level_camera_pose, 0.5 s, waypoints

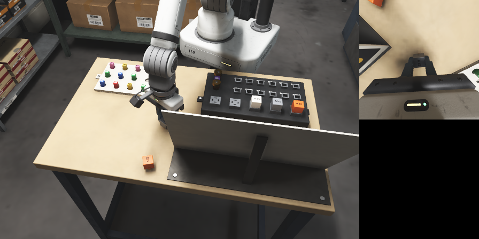R -53 647 548, 0 100 0, -73 0 68, 27. Base. Camera 679, -1 76 65, 100 2 0
R487662387500600500427500568027 B500500500

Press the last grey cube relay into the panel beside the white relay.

R493650388500600500440500580000
